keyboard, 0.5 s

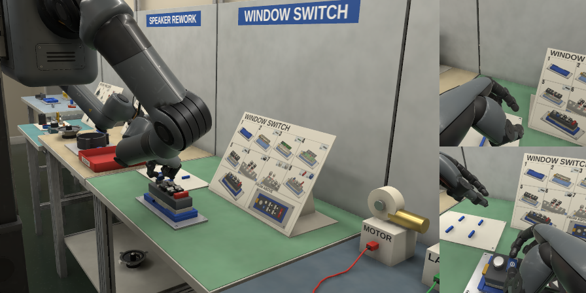R -175 420 1207, -28 87 40, 88 7 47, 7, tips 17 29 108, 25 60 110, 6 45 63, -14 43 56. L -149 349 1350, 64 71 -30, -43 0 -90, 12, tips 17 -27 123, 25 -66 125, 6 -44 75, -13 -41 66. Base. Camera 521, 0 26 97, 100 -2 0

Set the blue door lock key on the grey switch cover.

R> f20 s4 e1 l1 x7 L> x1
